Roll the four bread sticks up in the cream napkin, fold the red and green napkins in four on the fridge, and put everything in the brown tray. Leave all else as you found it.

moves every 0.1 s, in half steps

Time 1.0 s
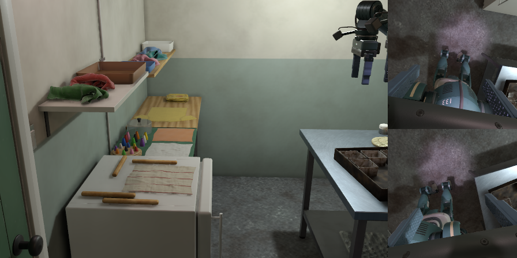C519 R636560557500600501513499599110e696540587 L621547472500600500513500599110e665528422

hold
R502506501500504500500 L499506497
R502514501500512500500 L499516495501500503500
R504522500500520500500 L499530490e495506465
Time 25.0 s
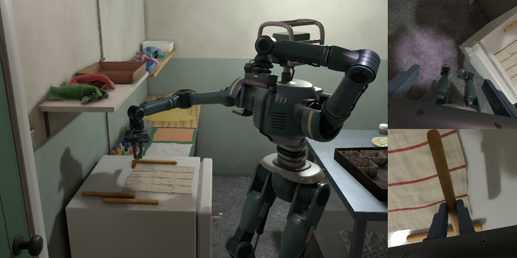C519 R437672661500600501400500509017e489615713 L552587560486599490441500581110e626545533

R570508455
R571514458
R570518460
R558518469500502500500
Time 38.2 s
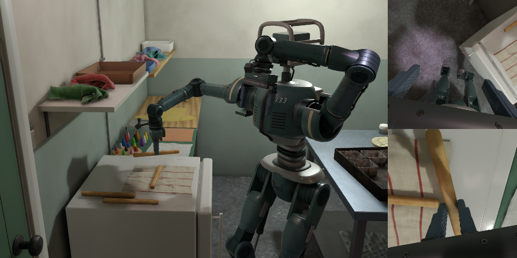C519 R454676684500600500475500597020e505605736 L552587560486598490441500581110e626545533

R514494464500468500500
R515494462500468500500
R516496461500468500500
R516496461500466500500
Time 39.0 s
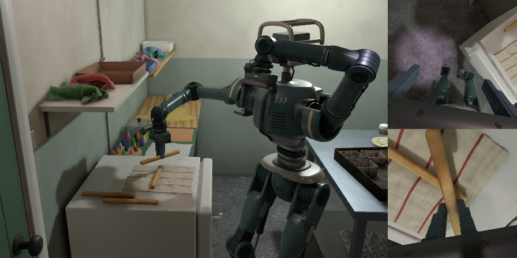C519 R461675668500600500432500574020e500609730 L552587560486598490441500581110e626545533

R514502469500468500500
R512504468500468500500
R512506468500468500500
R512506468500468500500
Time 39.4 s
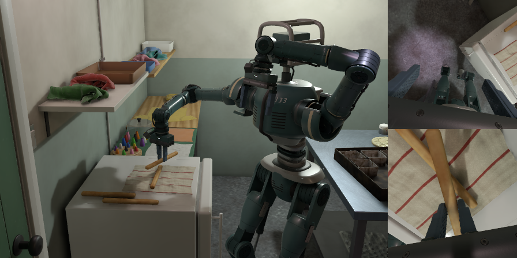C519 R463676661500600500417500555020e497611727 L552587560486598490441500581110e626545533

R512508468500468500500
R512510468500468500500
R511512469500468500500
R513512470500468500500
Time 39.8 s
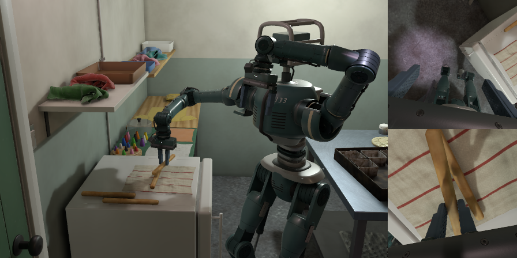C519 R466678654500600500406500534020e495614723 L552587560486598490441500581110e626545533

R514512469500468500500
R511514469500468500500
R507512476500474500500
R506508482499482502500
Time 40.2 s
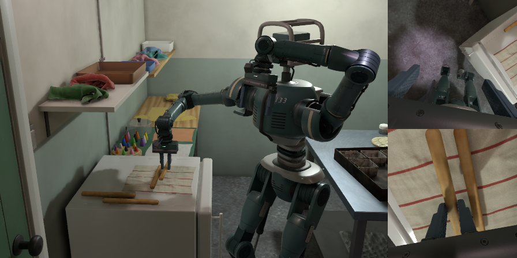C519 R468680648500600500401500513020e492617718 L552587560486598490441500581110e626545533

hold
R502502497500498500500
hold
hold
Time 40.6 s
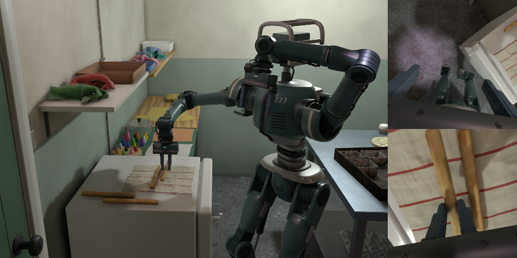C519 R468681647500600500401500511020e492618717 L552587560486598490441500581110e626545533

R503510499
R504520500498498499500
R507528500
R504528500
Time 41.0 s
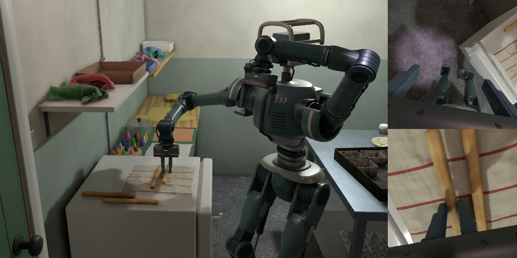C519 R469685647500600500400500510020e492619717 L552587560486598490441500581110e626545533

R503526499
R501520498
R502512501
R500506500
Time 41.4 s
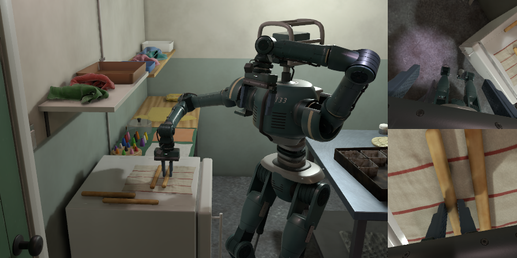C519 R469689647500600500400500510020e492620717 L552587560486598490441500581110e626545533

hold
hold
hold
R500500500500500500511
hold
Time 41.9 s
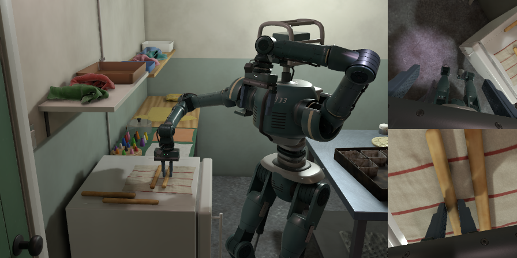C519 R469689647500600500400500510025e492620717 L552587560486598490441500581110e626545533

hold
hold
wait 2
R500484500
R500466500
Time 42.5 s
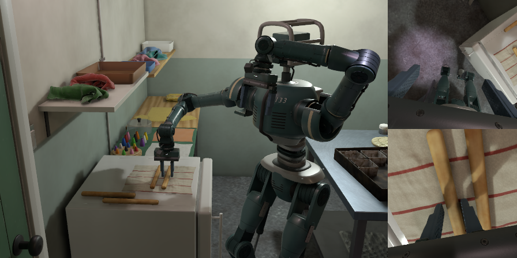C519 R469688647500600500400500510031e492620717 L552587560486598490441500581110e626545533

R498452499502498501500
R499448497502500501503
R497458494502510501500
R495472488499522502500
